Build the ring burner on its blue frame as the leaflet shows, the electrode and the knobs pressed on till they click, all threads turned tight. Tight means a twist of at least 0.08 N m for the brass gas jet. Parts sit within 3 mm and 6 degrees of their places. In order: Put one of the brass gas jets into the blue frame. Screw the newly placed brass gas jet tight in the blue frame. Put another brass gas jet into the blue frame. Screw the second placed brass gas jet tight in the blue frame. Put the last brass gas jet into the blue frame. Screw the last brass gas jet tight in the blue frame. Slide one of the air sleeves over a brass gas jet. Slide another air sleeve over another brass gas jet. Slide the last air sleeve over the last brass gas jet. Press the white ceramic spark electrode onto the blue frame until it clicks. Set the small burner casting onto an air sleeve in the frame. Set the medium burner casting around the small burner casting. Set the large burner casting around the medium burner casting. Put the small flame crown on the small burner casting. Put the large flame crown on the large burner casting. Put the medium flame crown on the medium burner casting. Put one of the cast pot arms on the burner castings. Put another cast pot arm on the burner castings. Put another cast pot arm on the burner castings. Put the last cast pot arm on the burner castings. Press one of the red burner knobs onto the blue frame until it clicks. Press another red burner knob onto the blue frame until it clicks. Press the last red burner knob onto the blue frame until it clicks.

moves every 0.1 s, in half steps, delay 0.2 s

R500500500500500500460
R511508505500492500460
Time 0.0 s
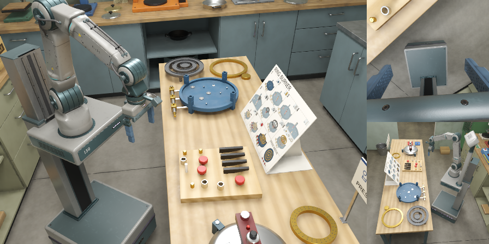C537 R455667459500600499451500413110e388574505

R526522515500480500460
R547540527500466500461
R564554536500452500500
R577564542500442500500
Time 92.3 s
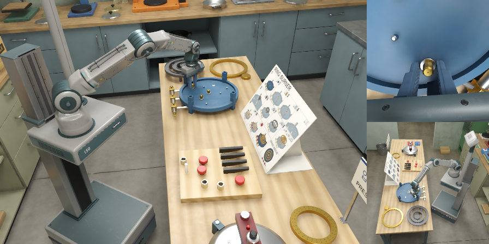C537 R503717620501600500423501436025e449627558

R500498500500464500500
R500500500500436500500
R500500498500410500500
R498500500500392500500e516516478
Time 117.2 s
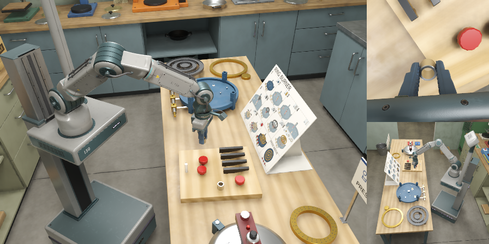C537 R511710492501600499458500409024e435608482

R504494638e525500564
R502494639e525504564
R502494639e525508568
R502496640e526512574
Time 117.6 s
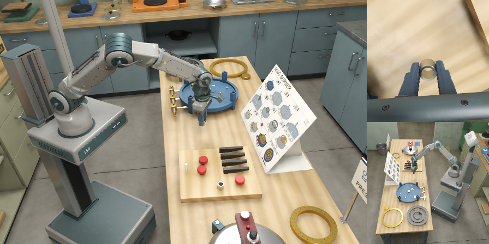C537 R512709522501600499458500409024e440606496

R504496640e526516578
R504494638e524520580
R504494638e522524580
R502496635e520530580
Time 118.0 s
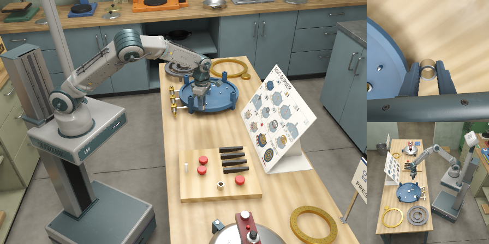C537 R513707555501600499458500409024e446609511

R503496624
R502496600
R501496574
R502498538
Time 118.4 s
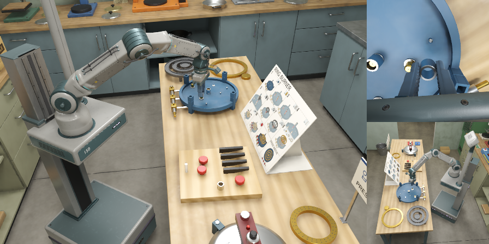C537 R514707582501600500458500409024e450615528

R499500512
hold
R500498498
hold
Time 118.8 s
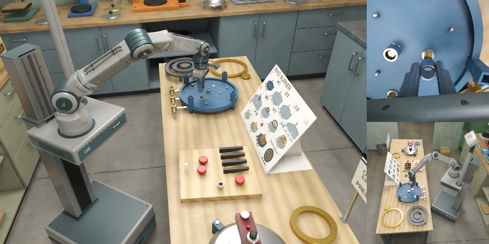C537 R514706589501600500458500409024e451618536

hold
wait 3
R500510498
R500520500
R500526500
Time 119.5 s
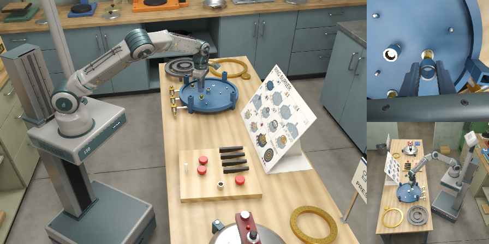C537 R514706589501600500458500409024e451618535

R500526500
R500524500
R500524500
R500524500
